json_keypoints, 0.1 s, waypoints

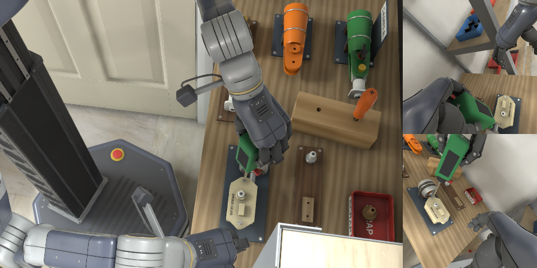R 419 -109 997, -1 0 -100, 70 71 0, 81, tips 15 -1 125, 24 95 125, 6 95 125, -10 40 66, -21 39 60. L 408 85 1067, 0 -1 -100, -91 42 -1, 36, tips 15 -21 124, 22 -72 126, 5 -73 125, -13 -65 121, -28 -67 110. Base. Camera 484 -277 1935, -18 36 -91, 89 46 1
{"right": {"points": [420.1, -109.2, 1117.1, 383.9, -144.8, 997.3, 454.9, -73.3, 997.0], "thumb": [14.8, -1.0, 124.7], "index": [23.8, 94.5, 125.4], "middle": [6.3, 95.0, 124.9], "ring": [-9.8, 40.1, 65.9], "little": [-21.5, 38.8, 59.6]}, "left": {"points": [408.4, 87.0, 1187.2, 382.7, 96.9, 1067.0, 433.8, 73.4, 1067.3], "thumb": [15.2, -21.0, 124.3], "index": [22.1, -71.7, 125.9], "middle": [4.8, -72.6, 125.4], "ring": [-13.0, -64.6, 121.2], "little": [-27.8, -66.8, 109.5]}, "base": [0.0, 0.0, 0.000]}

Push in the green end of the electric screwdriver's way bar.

{"right": {"points": [419.9, -109.7, 1117.3, 384.0, -145.1, 997.5, 454.5, -74.1, 997.2], "thumb": [15.0, -0.6, 124.7], "index": [23.9, 95.2, 125.5], "middle": [6.3, 94.9, 124.9], "ring": [-9.8, 41.0, 65.8], "little": [-21.3, 38.8, 59.7]}, "left": {"points": [408.6, 86.7, 1180.7, 389.2, 93.8, 1060.6, 427.8, 76.0, 1060.8], "thumb": [17.9, -51.0, 115.3], "index": [19.9, -51.7, 119.6], "middle": [4.0, -62.6, 122.2], "ring": [-12.8, -64.4, 121.9], "little": [-27.7, -66.6, 109.5]}, "base": [-0.3, -0.1, 0.000]}
